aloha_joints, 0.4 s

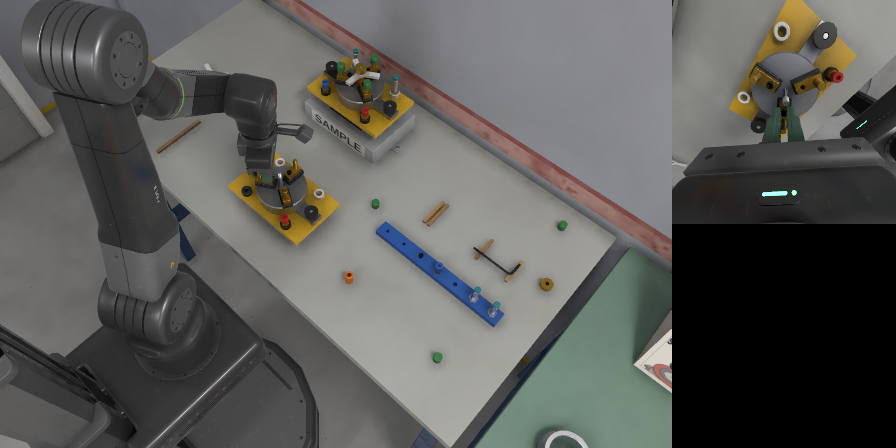R joints -27 24 111 0 45 76, 403 104 116, 0 0 -100, -76 -66 0, 8. Torso joints 487. Base. Camera 34 -464 1068, 35 35 -87, 69 -72 -1
[-0.475, 0.427, 1.929, 0.005, 0.785, 1.328, 0.07, 0.487, 0.000, 0.000, 0.000]

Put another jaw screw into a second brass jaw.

[-0.475, 0.430, 1.933, 0.007, 0.777, 2.074, 0.21, 0.487, 0.000, 0.000, 0.000]
